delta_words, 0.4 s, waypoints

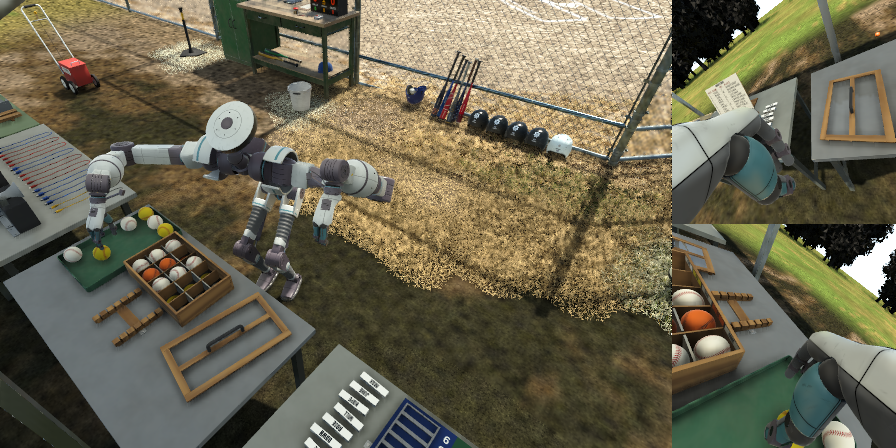R -1041 1214 1267, 1 100 -1, -17 0 -99, 50, tips 22 10 153, 21 106 154, 9 54 93. L -61 1015 1060, 1 100 0, 23 0 97, 15, tips 21 -40 154, 34 -75 155, 9 -75 155. Base. Camera 1355, -1 67 74, 100 1 0

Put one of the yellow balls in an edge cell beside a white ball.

R left 65 down 10 away 10 cw 6 open 1t500500500i500500500m500500499 L left 1 near 1 tipaway 0 B500500500
